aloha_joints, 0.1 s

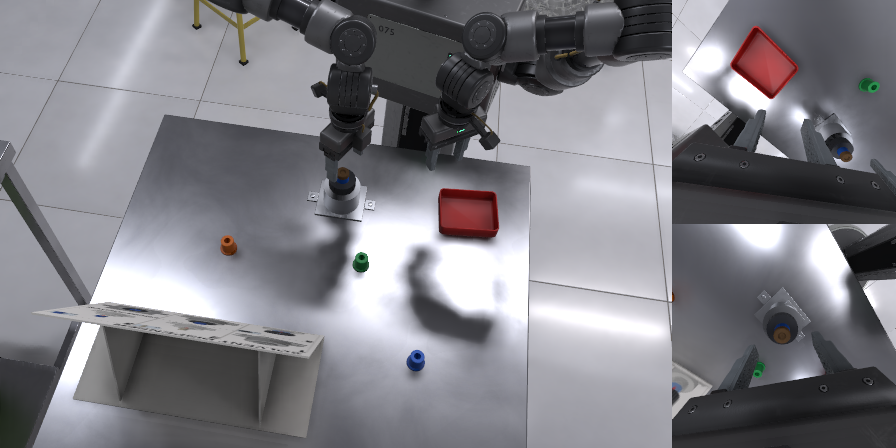R joints 130 7 -100 111 -70 35 -59, 411 -31 137, 0 0 -100, -97 24 0, 75. L joints 149 23 -112 132 -53 42 -109, 347 147 169, 0 0 -100, 75 -66 0, 50. Torso joints 630. Camera 1204 272 1218, -51 -20 -84, -41 91 2
[2.607, 0.407, -1.961, 2.312, -0.932, 0.727, -1.904, 0.46, 2.268, 0.116, -1.739, 1.935, -1.224, 0.612, -1.033, 0.68, 0.630]

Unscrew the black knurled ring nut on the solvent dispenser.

[2.606, 0.406, -1.961, 2.311, -0.932, 0.728, -1.905, 0.46, 2.257, 0.117, -1.742, 1.945, -1.219, 0.596, -1.028, 0.68, 0.630]
